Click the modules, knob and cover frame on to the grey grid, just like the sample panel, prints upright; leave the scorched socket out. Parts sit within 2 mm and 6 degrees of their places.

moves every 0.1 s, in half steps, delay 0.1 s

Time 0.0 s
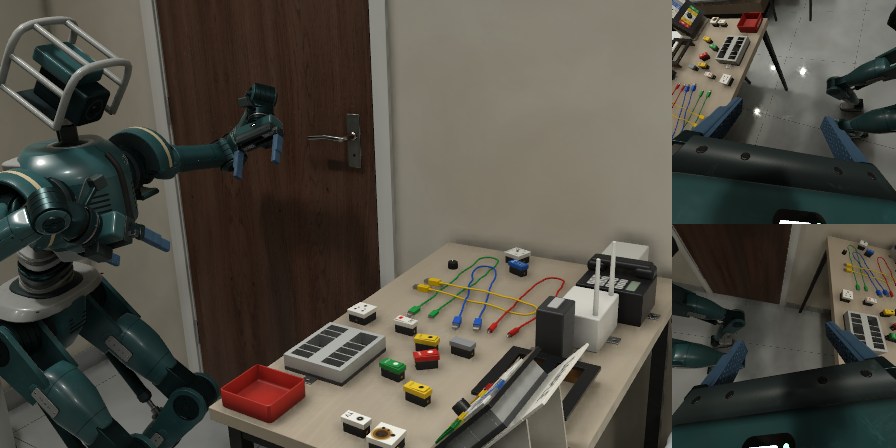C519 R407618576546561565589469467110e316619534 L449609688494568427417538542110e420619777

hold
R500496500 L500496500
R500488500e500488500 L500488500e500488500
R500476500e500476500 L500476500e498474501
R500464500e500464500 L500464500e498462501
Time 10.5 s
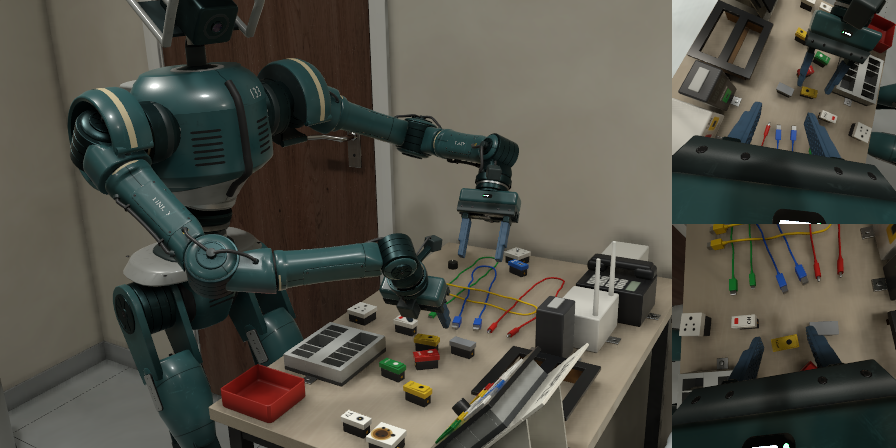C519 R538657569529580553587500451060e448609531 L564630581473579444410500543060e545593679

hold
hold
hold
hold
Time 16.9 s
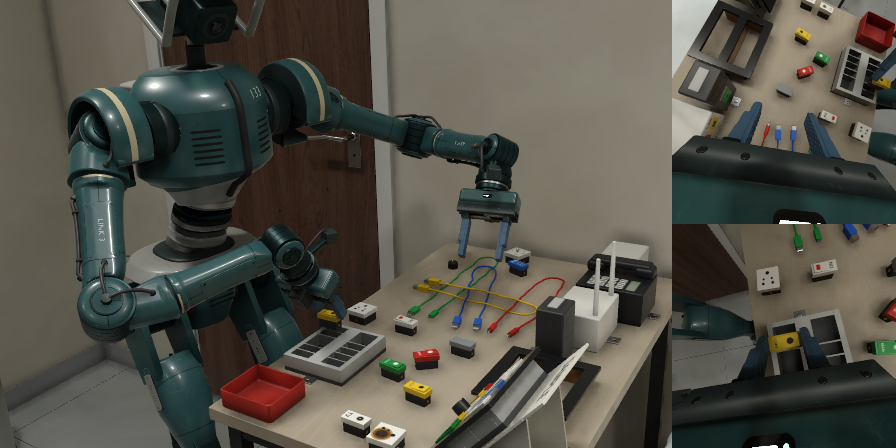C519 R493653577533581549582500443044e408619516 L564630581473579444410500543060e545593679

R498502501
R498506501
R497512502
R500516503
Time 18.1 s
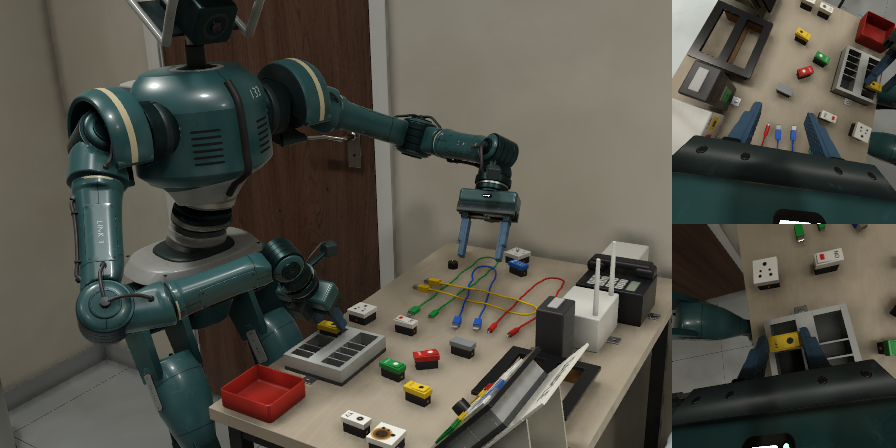C519 R493660577534580549582500443044e407621517 L564630581473579444410500543060e545593679

R500518500
R499528498
R498538497
R496548495
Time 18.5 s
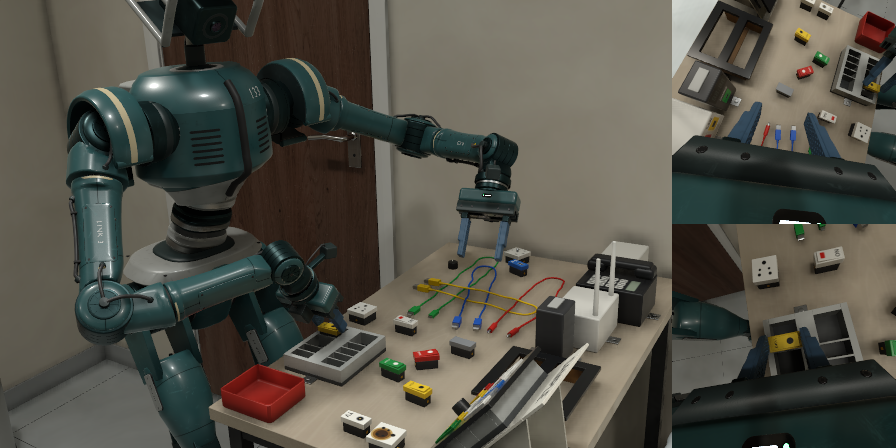C519 R493661577535579550582500443044e406621518 L564630581474579444410501543060e545593679

R496548495
hold
hold
R496536495
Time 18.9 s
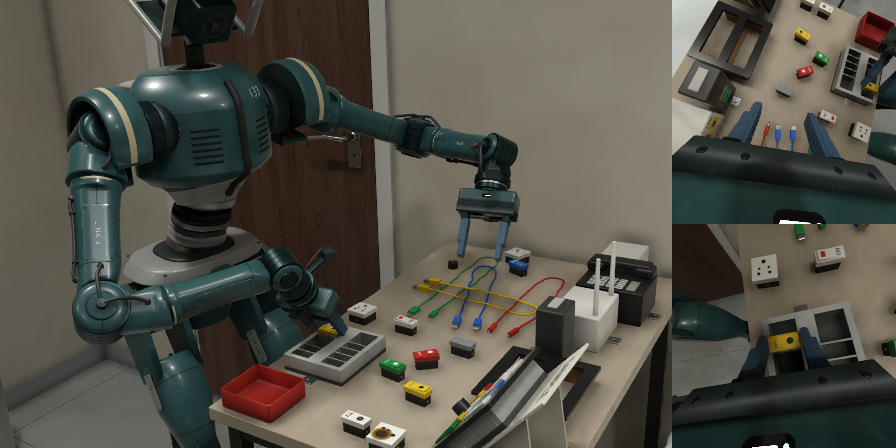C519 R493662577535579551582500443044e405621518 L564630582474579444410501543060e545593679

R498526497
R499516498
R499510498
R500504500
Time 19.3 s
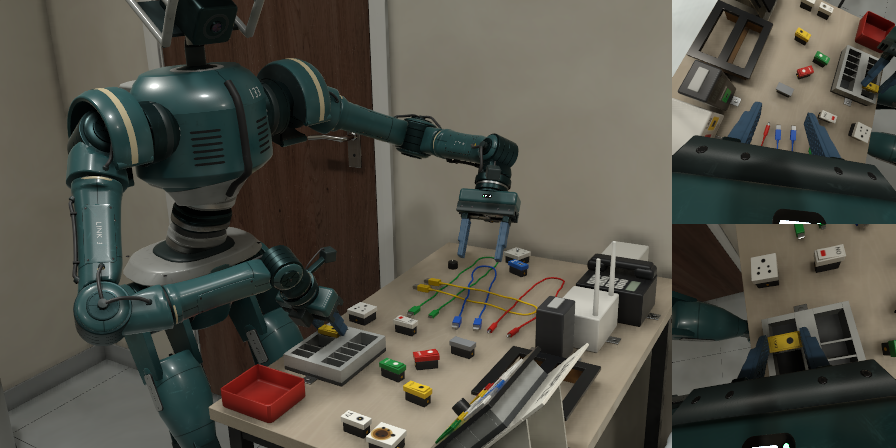C519 R493662577535579550582500443044e406621518 L564630581473579444410500543060e545594679

hold
hold
R500500500
R500498500500502503510
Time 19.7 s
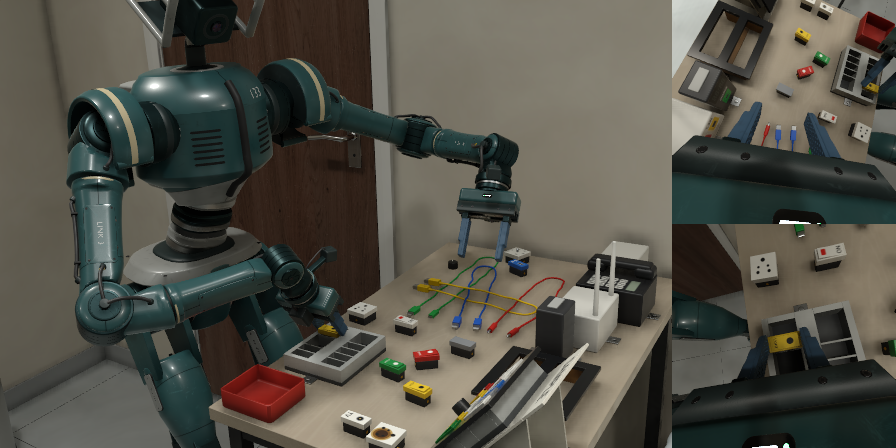C519 R493662577534580549582500443044e406621518 L564630581473579444410500543060e545593679

hold
hold
hold
hold
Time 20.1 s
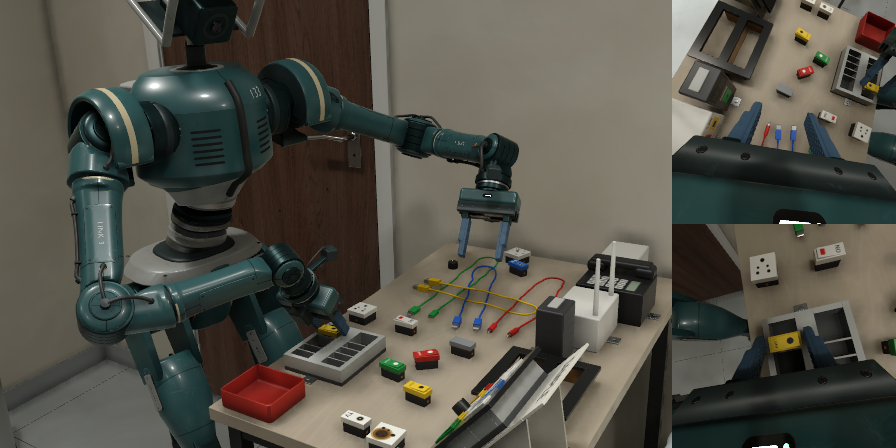C519 R493662577534580549582501442054e406621518 L564630581473579444410500543060e545593679

hold
R500490500
R498476501
R501462504
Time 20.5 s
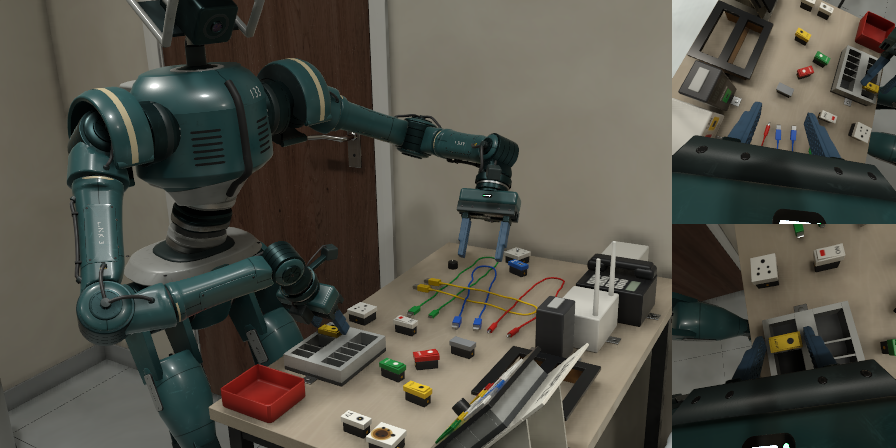C519 R493660577534580549582501443054e407621517 L564630581473579444410500543060e545593679

R506456511498500501503
R517464530496502501500
R530480550494504502500
R539494570494506505500
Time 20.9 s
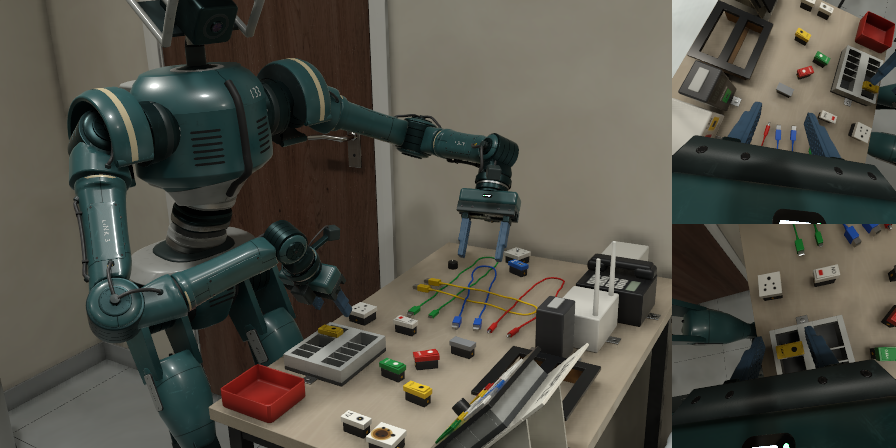C519 R496653583534582547581500441057e414620519 L564630581473579444410500543060e545593679

R546500583492508506500
R548506586492510506500
R545510581494508505500
R536518563495506504500
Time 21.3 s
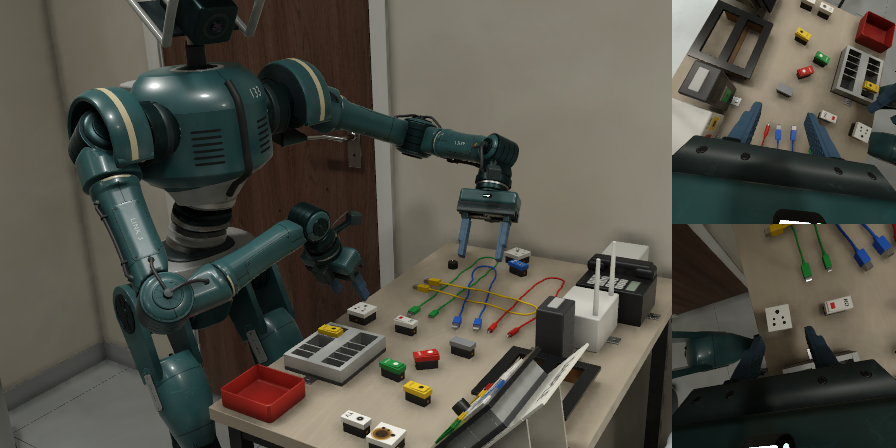C519 R506653600532586540577501437057e431623532 L564630581473579444410500543060e545593679

R524524542496504501500
R511522522
R503516508
hold
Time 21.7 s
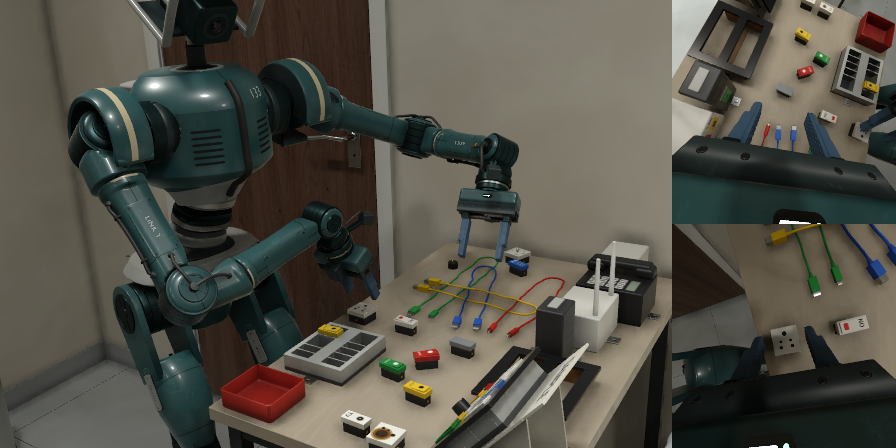C519 R509658606533587538576500435057e435624537 L564630581473579444410500543060e545593679

hold
hold
hold
hold
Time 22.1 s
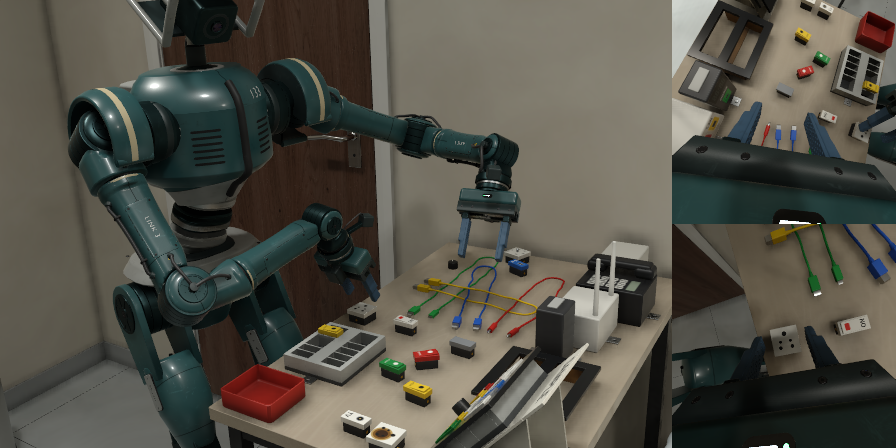C519 R509658606533587538576500435057e434624537 L564630581473579444410500543060e545593679

R501508502
R500516503
R500526503
R498532501
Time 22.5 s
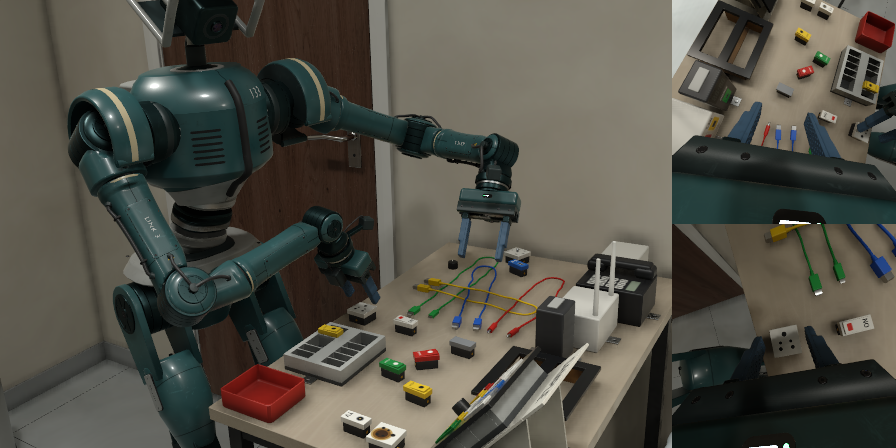C519 R509661606533587538576500435057e434625538 L564630581473579444410500543060e545593679

R500530500
R500522500
R500510500
hold
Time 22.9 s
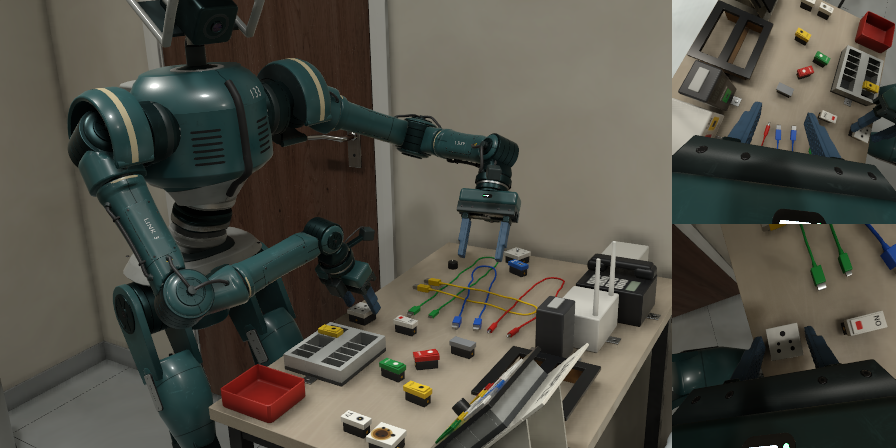C519 R509666606533587538576500435057e433626538 L564630581473579444410500543060e545593679

hold
R500500500500500500460
R500500500500500500460
R500500500500500500460
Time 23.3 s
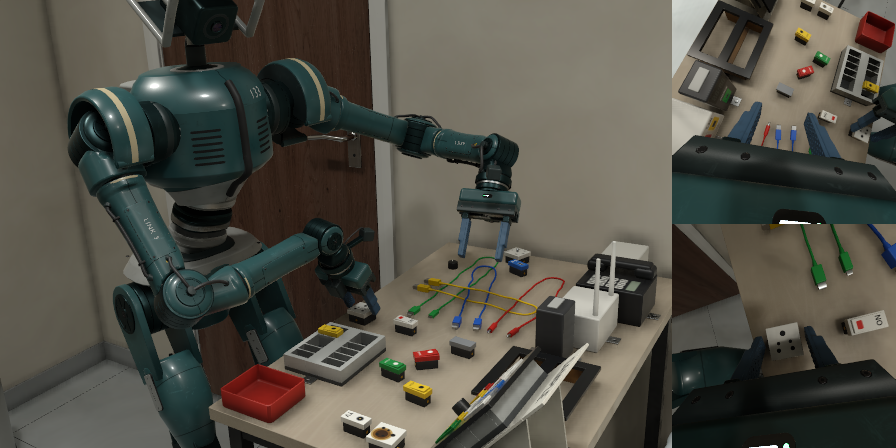C519 R509666606533587538576500435047e433626538 L564630581473579444410500543060e545593679

R500500500500500500460
R500500500500500500490
R500500500501500502490
R500500500501500502490
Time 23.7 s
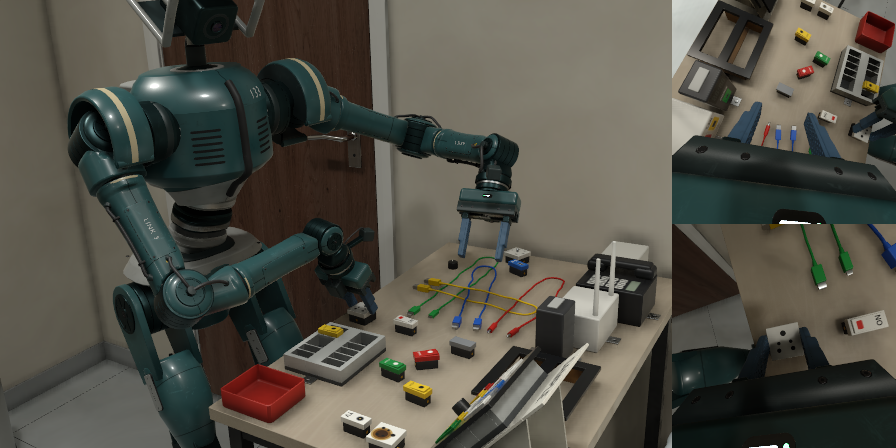C519 R509666606532587538576500435043e433626538 L564630581473579444410500543060e545593679

R500500500500500500500
hold
hold
hold
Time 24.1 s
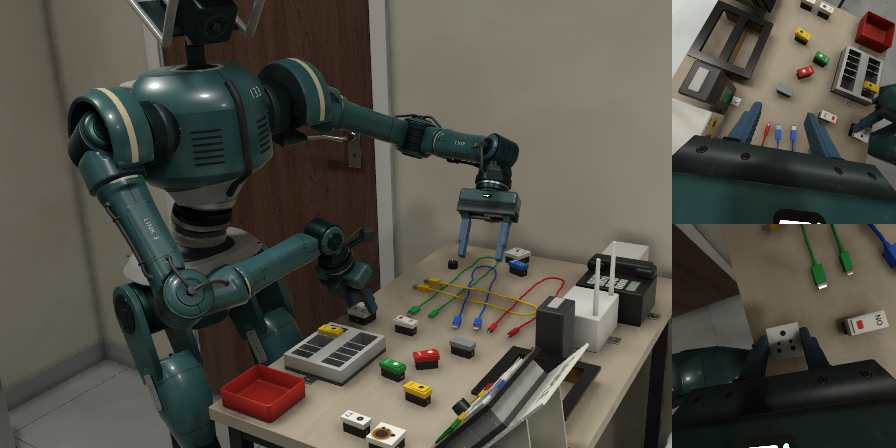C519 R509666606532587538576500435043e433626538 L564630581473579444410500543060e545593679

hold
R500484500
R500466500
R503444498500502500500
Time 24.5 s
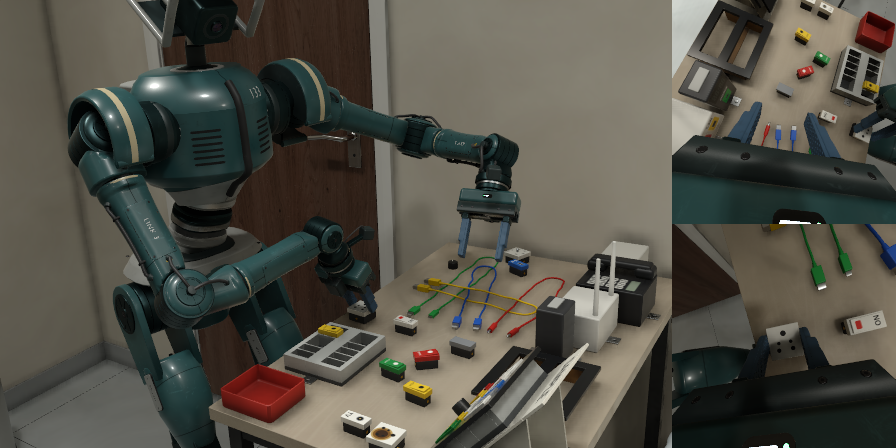C519 R509662606532587538576500435043e433625538 L564630581473579444410500543060e545593679

R508434494500508500500
R521444485500518500500e515492504
R531468475500526500500
R539488469500534500500
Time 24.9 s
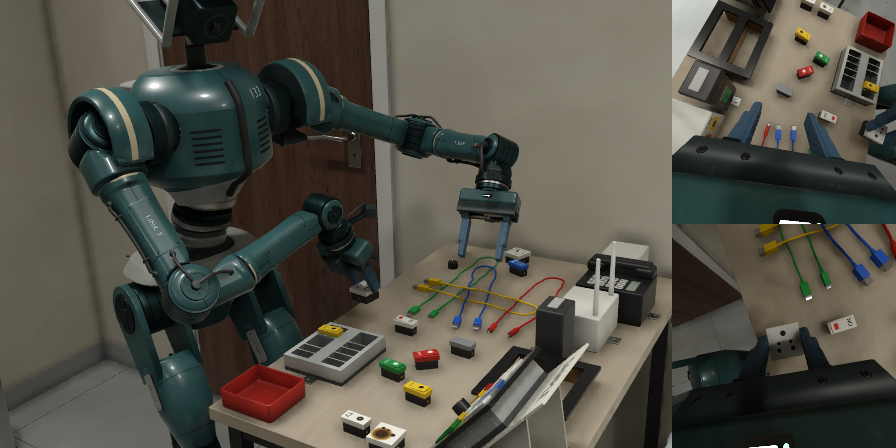C519 R513652603536587535569500427043e436623538 L564630581473579444410500543060e545593679

R542496466500538500500
R544498465500540500500
R544500465499540498500
R544500465499540498500
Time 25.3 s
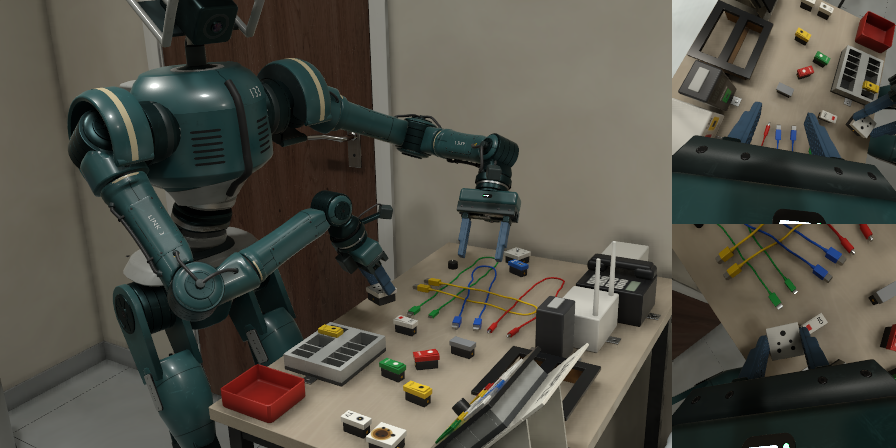C519 R522651596544587523546500411043e438623540 L564630581473579444410500543060e545593679

R540500463500540500500e518492507
R533500463500540500500e522480489
R523500463499538498500e522472476
R510500463499538498500e516472471
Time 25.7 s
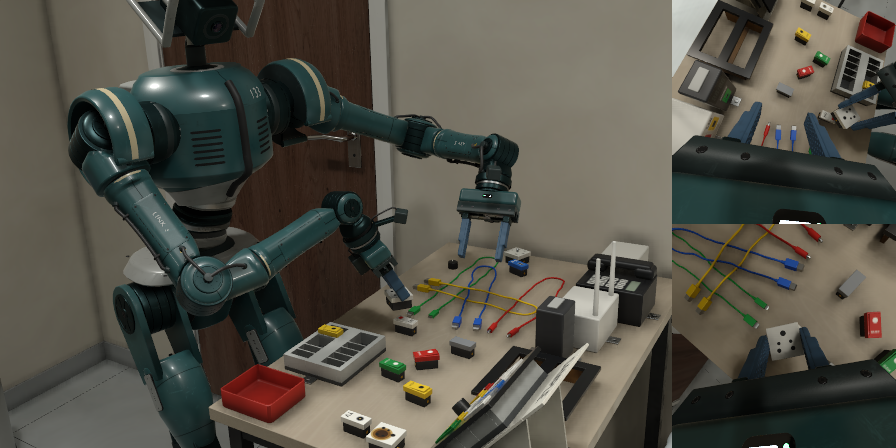C519 R528651588549587509519500402043e442620539 L564630581473579444410500543060e545594679

R496500464500540500500e509474468
R478500464500540500500e504474465
R468500464500540500500e500476463
R460500462501540502500e497476462
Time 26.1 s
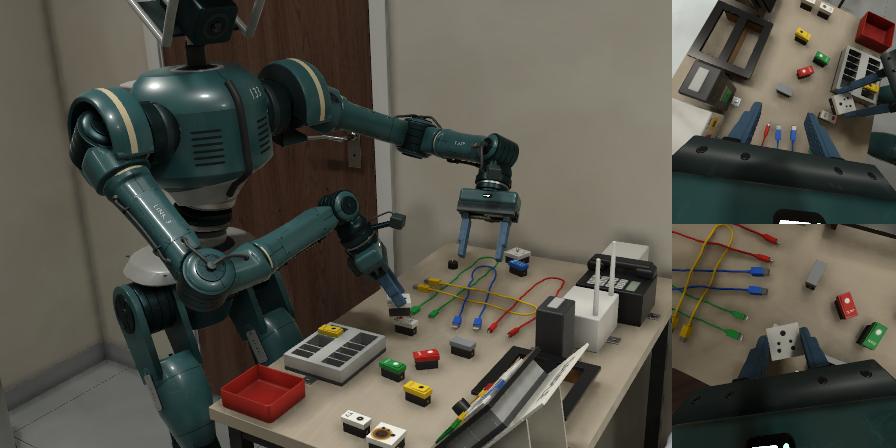C519 R525651581550586495490499400043e443615532 L564630581473579444410500543060e545594679

R458500464501540502500e497474465
R457500465500540500500e499472468
R457502465500540500500e500472470
R457502465500538500500e500476473
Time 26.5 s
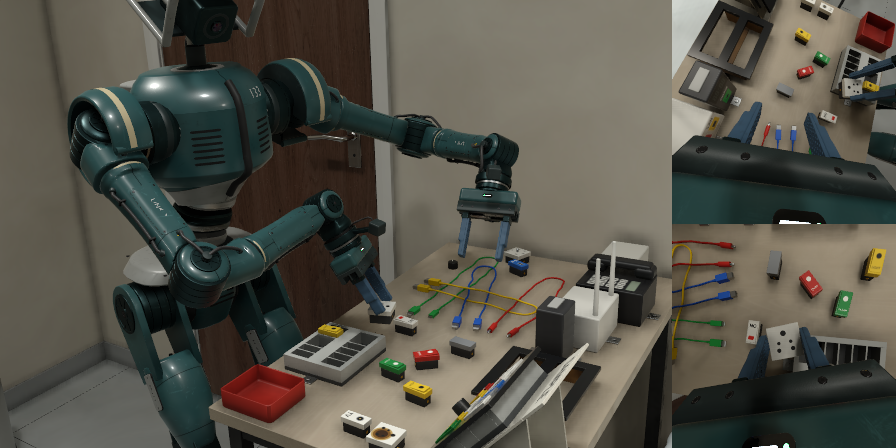C519 R516651574547586481463500407043e443609525 L564630581473579444410500543060e545593679

R460502465501536502500e499480478
R468506474501528502500e498486487
R479510481500520500500e500492493
R490512490498510501500e504492495
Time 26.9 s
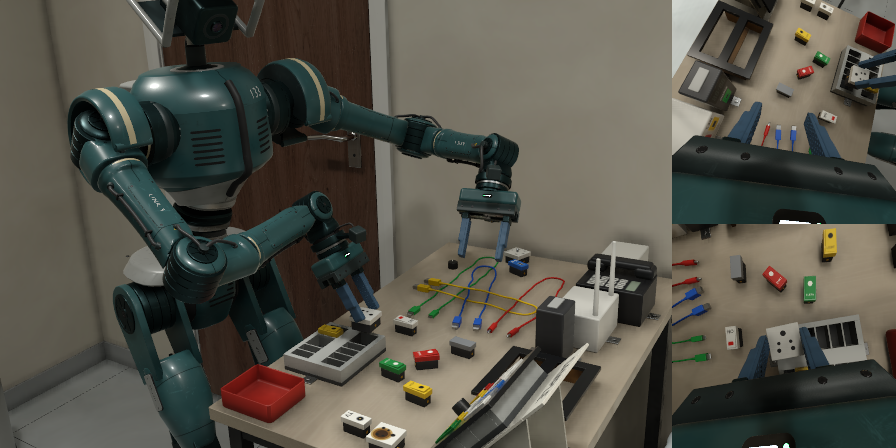C519 R509652568542587472444500417043e442606522 L564630581473579444410500543060e545593679

R496510495e505490496
Re504492499
hold
hold
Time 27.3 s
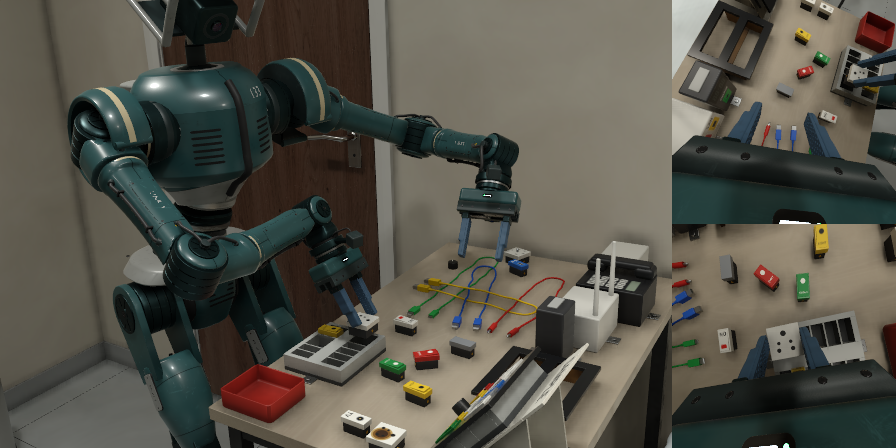C519 R509654567541587471443499418043e443605521 L564630581473579444410500543060e545593679

hold
hold
hold
hold
